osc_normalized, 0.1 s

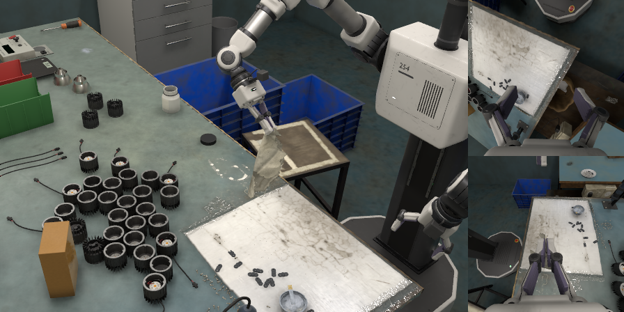R 596 -137 293, -7 78 -62, 100 9 0, 2. L 538 326 210, 0 -34 -94, -34 88 -32, 96. Camera 1404 721 1060, -50 -63 -59, -80 60 4

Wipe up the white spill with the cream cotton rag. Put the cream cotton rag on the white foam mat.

[0.002, -0.006, 0.000, 0.000, 0.000, 0.000, 0.97, 0.000, 0.000, 0.000, 0.000, 0.000, 0.000, -1.00]
